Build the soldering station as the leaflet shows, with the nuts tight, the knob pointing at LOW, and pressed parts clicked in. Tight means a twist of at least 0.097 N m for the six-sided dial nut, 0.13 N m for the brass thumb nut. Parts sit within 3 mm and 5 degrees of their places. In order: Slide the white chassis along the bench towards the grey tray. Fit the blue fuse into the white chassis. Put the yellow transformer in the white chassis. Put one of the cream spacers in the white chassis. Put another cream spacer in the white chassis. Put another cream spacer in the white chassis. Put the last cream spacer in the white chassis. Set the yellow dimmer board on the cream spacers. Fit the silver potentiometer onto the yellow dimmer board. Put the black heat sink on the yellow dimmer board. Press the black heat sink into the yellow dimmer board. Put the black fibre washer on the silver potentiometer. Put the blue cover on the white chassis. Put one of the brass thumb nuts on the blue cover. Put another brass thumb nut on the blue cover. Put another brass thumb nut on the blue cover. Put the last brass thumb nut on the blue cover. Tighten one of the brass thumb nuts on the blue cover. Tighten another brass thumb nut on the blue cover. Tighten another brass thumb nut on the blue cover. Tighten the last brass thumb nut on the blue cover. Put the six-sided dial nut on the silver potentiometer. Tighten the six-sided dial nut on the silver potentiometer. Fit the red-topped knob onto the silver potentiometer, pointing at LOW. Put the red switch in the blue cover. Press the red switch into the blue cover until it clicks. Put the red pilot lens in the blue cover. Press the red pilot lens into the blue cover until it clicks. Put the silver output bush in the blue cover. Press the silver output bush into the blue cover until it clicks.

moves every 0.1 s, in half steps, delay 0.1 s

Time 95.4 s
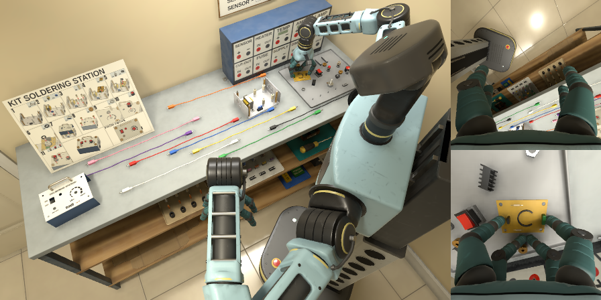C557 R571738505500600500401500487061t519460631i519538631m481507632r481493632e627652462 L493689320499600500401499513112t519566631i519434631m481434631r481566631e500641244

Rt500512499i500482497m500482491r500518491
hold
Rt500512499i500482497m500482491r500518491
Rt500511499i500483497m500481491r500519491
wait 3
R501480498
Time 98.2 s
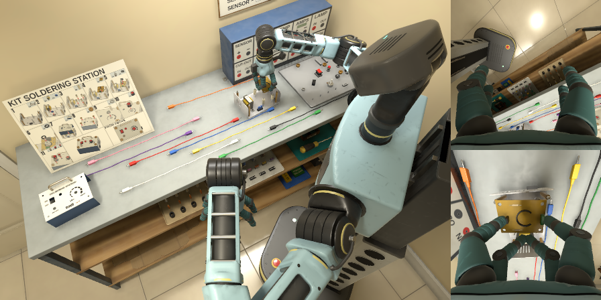C557 R525719465501600500548500412055t519463631i519534631m481505632r481495632e600680463 L493689319499600500401499513112t519566631i519434631m481434631r481566631e500641244

R497518493
hold
hold
hold
hold
hold
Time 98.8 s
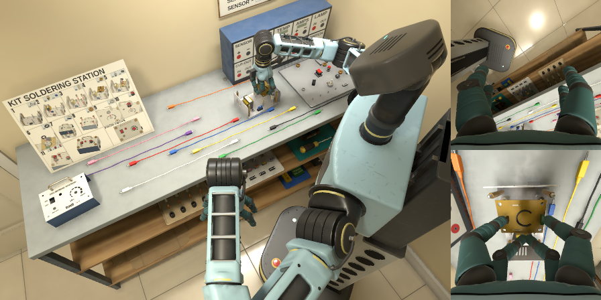C557 R524722464500600500551500414055t519463631i519534631m481505632r481495632e600681462 L493689319499600500401499513112t519566631i519434631m481434631r481566631e500641244

hold
R502498501
hold
hold
R503498499
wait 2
R503502499
R504506498502498501500
R505510496
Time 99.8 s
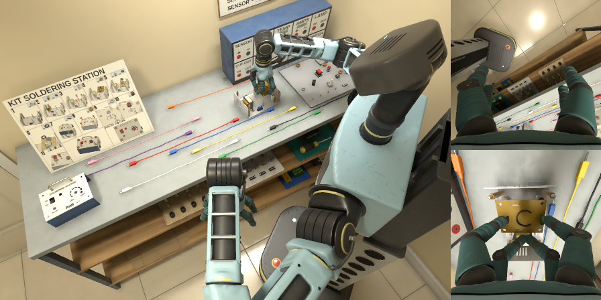C557 R525722464500600500551500414055t519463631i519534631m481505632r481495632e600681463 L493689319499600500401499513112t519566631i519434631m481434631r481566631e500641244

R506512494
R505512496
R504514498502500501500
R501514498
R501514498
